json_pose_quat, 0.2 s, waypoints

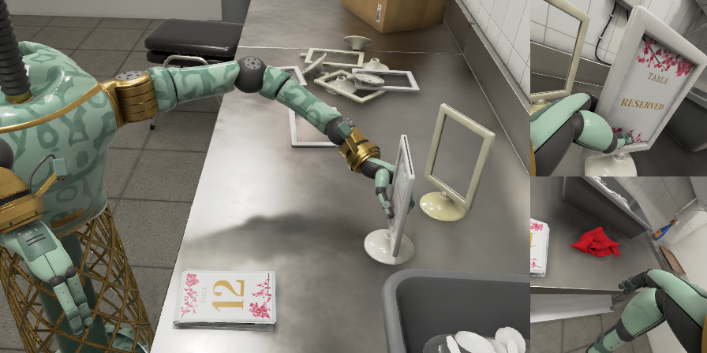R 372 -88 135, 0 0 -100, 100 0 0, 81, tips 13 -10 103, 18 89 104, 3 90 105. L 502 430 72, 62 -68 -38, -74 -67 -1, 0, tips 13 -33 104, 18 -44 105, 4 -44 106. Camera 864 -177 663, -60 52 -61, 65 76 0
{"right": {"position": [0.372, -0.088, 0.135], "rotation": [0.000, 0.707, 0.707, -0.001], "gripper": 0.081, "thumb": [0.013, -0.010, 0.103], "index": [0.018, 0.089, 0.104], "middle": [0.003, 0.090, 0.105]}, "left": {"position": [0.502, 0.430, 0.072], "rotation": [0.224, 0.758, -0.337, 0.512], "gripper": 0.000, "thumb": [0.013, -0.033, 0.104], "index": [0.018, -0.044, 0.105], "middle": [0.004, -0.044, 0.106]}}

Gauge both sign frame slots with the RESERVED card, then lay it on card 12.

{"right": {"position": [0.373, -0.088, 0.135]}, "left": {"position": [0.502, 0.431, 0.082], "rotation": [0.224, 0.760, -0.338, 0.508], "thumb": [0.013, -0.035, 0.104], "index": [0.018, -0.043, 0.105], "middle": [0.003, -0.043, 0.105]}}
